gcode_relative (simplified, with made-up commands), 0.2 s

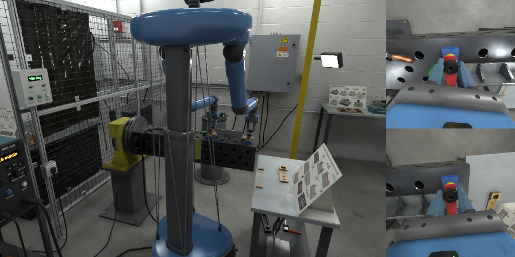R 561 -189 219, 0 0 -100, 35 -94 0, 34. L 488 102 219, 0 0 -100, 2 -100 0, 35. Base. Camera -1107 -709 791, 81 50 -31, 53 -85 1

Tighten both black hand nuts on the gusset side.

T1 G91 G1 X0.0 Y0.0 Z0.0 A0.0 B0.0 C-2.5 S46.5
T2 G91 G1 X0.3 Y-0.1 Z0.6 A0.0 B0.0 C-2.7 S46.7
